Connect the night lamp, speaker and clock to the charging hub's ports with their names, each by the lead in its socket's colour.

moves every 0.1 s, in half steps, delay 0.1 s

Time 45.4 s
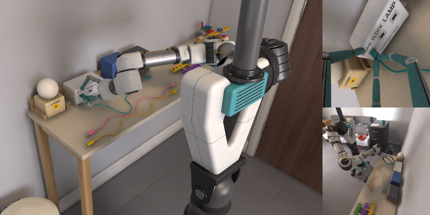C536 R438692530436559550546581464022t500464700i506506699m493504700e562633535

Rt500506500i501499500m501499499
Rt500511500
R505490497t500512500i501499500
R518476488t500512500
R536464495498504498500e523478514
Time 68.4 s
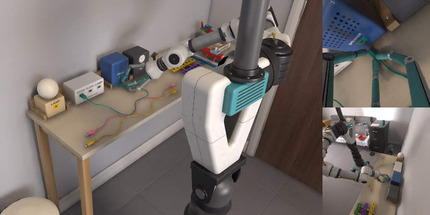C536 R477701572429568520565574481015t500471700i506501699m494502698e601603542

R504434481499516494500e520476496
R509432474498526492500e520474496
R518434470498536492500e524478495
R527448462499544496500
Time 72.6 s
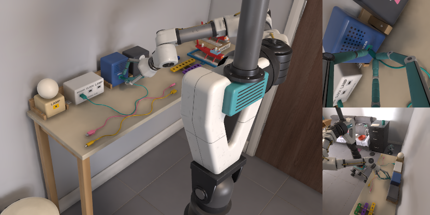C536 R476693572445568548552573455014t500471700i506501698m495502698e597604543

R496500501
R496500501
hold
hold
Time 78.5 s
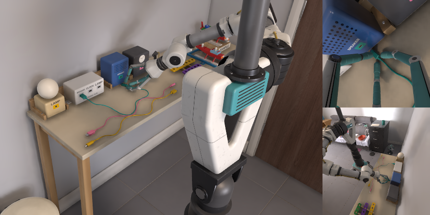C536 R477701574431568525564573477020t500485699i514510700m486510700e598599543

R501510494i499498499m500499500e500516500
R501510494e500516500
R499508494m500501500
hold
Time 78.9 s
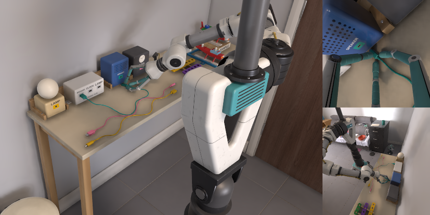C536 R477702574431568525563574477016t500485699i513506699m487506699e599600542

hold
Rm499504501
Ri499503501
Rt500486500i486494497m514494497
Ri483494496m517494496
Ri489495497m513495497
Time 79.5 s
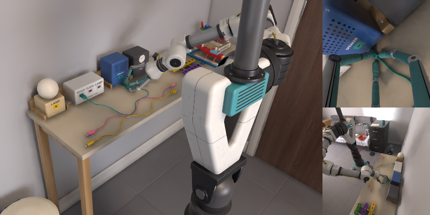C536 R477702574431568525564574477014t500482700i510505699m489505699e599601542

Ri490498497m511498497
Ri490499497m510499497
hold
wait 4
R507494493
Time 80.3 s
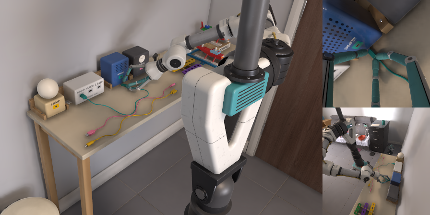C536 R477702574431568525564573477015t500471699i506502698m493502698e599601542

R512490489
R515480485500506500500
R515470481500514500500
R512462477502526500500
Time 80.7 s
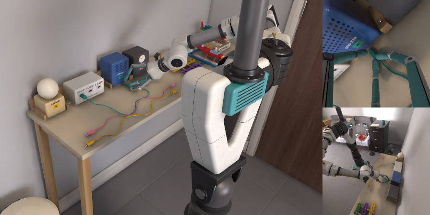C536 R479701573431568526563573476015t500471699i506502698m494502698e601601542

R508458480502534500500
R509456482502540500500
R509454484502540502500
R509456482502536502500
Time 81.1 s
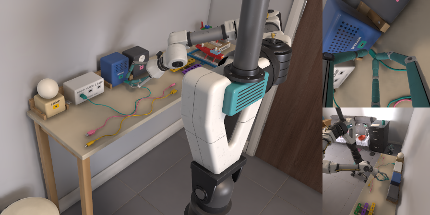C536 R481695571437568538558573465015t500471699i506502698m494502698e606605541

R506460480502530502500
R495474487
R487488494
R484496499500504500500
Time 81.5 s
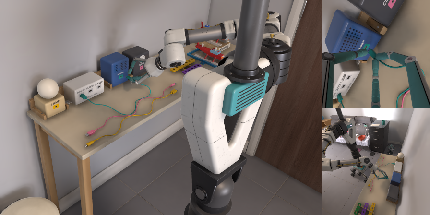C536 R482690569443567548552574457015t500471699i506502698m494502698e606607540

hold
hold
hold
hold
R494502501e490498502
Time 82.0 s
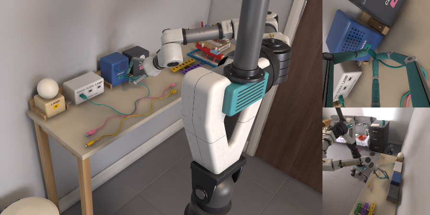C536 R480690570444567548551574456015t500471699i506502698m494502698e604607541

R489508504502498500500e484500503
R483510505
R483510505
R486508503
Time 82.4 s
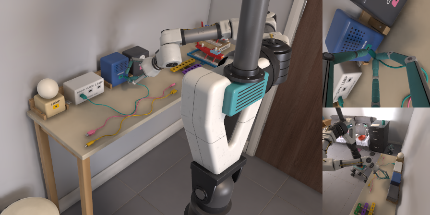C536 R479691570444567548552574457015t500471699i506502698m494502698e602607541

R490506502
hold
hold
hold
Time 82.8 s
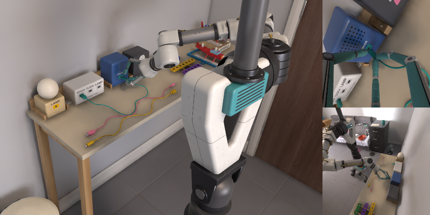C536 R477693571444567548552574457015t500471699i506502698m494502698e600608542

R500496498
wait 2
R498496498
R496498499
R494498499
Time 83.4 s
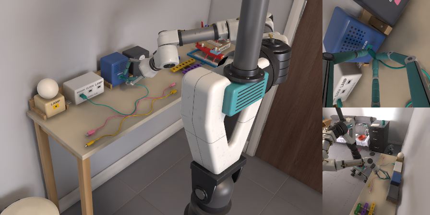C536 R477692571444567548552574457015t500471699i506502698m494502698e600608542

R492500502
R492502502
R494502501
R494498501503498504500
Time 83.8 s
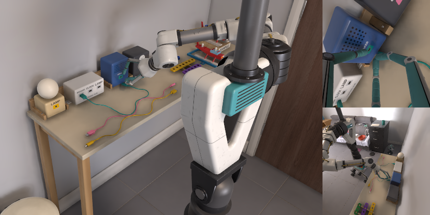C536 R476693572444567548552574457013t500471699i504502698m495502698e599608542

R495492503505498507500
R493490505506498509500
R491490506508500511500
R491492506508500511500
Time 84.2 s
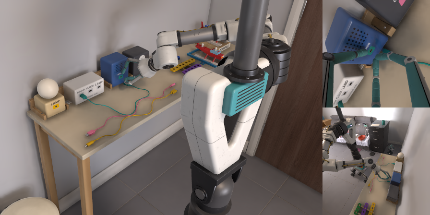C536 R475692573441565549550576459013t500471699i504502698m495502698e599609542

R489492506508500509500
R489492508505498507500
R487494509
R491494506502500502500t500498501
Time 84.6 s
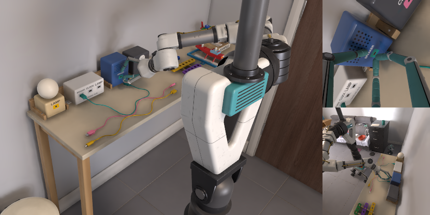C536 R473691574438560551546580462011t500473699i504502698m495502698e599611542

R493496504t500493502
R500502498t500488503
R505506493t500483503
R508506490t500481503
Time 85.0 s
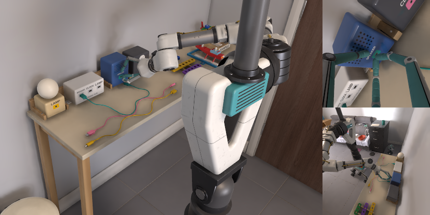C536 R472691575438559552545581463010t500475699i504502698m495502698e599611541

R508504490t500481503e506498499
R507500493t500485502
Rt500491501
Rt500500499
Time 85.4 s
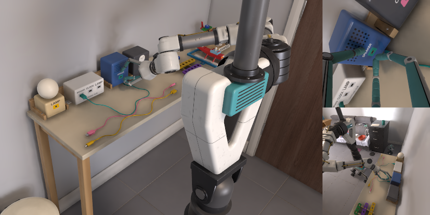C536 R474693573438559552546581463018t500464701i504502698m495502698e600612541

Rt500509498
Rt500516496
Rt500512498
R505496495500498498500t500501501i512508502m489508502
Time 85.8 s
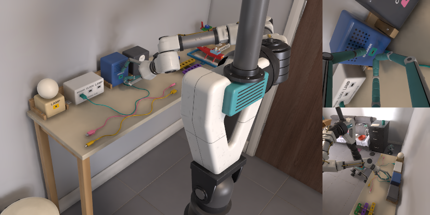C536 R474692573438559552546581463012t500471699i504502698m495502698e600611541

R514496489497496496500t500501502
R524496487493494493500t500503501
R531500490490492490500t500505500
R533504493489492488500t500501500i499499500m500499500
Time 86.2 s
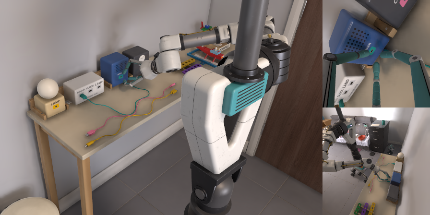C536 R476692572438560550547580463025t500477700i515509699m486509700e602610541

R532506498491492487500t500504499i493496498m506496498
R526506497492494491500t500502500i501500500m499500500
R516502497t500502500i502501500
R508500498498498498500
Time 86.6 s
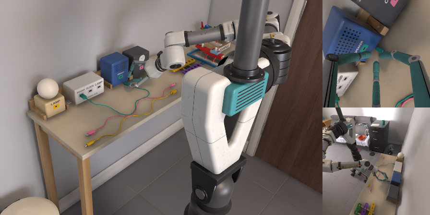C536 R481694572440567544554574461018t500481699i512507698m488507699e606607541

hold
hold
hold
R490506510500490500500
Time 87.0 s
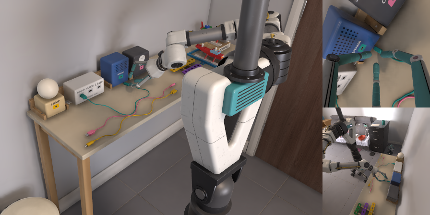C536 R482694572440568543555574460024t500481699i515509699m484509699e606606540

R480516524500482498500e479490506
R474528534500474498500e467488509
R472534536500472500500e459486510
R481532526e465492509
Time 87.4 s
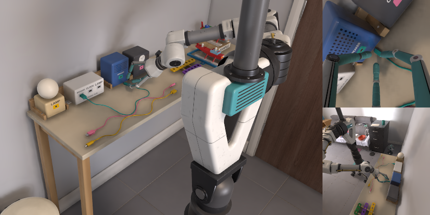C536 R479698575437569536559573465024t500481699i515509699m484509700e604605541

R487528517
hold
R498508498
Ri501502501
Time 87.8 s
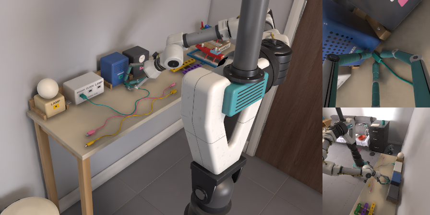C536 R477701578434568532561573470022t500481699i515507699m485507699e599605542

Rm499503501
Ri502503501
Ri502504502m499504501
Rt500494500i482492497m519492496
hold
Rt500496500i486495497m514494497
